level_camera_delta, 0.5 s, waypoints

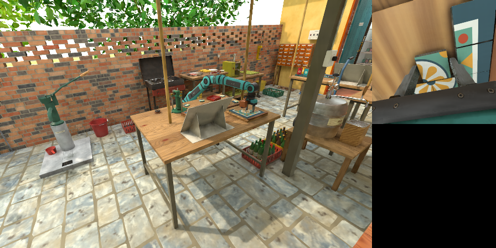R 582 659 1526, -1 100 0, 51 0 -86, 63. Base. Camera 697, -2 45 89, 100 5 0

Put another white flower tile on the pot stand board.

R499493502484500490500 B500500500
